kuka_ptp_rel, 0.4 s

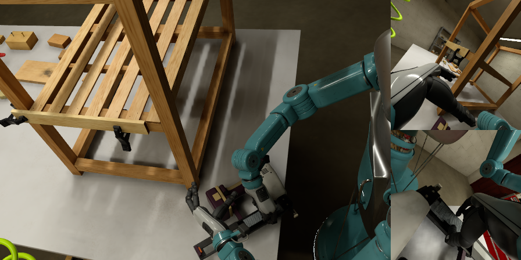R joints 69 -1 -73 67 -94 72 103, 439 119 47, 12 10 -99, -67 74 0, 16, tips 17 25 107, 17 67 108, 6 45 62. L joints 33 25 3 104 87 -61 33, 565 172 289, 0 -98 -20, -99 2 -10, 96, tips 15 12 123, 21 -106 124, 4 -106 125. Torso joints 214. Camera 357 616 1210, 27 -55 -79, -96 -23 -16

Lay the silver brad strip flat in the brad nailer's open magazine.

R: PTP_REL {A1 -0.58, A2 -0.36, A3 -0.25, A4 -1.37, A5 -0.12, A6 -0.56, A7 -1.21}
R: GRIP(0.8)
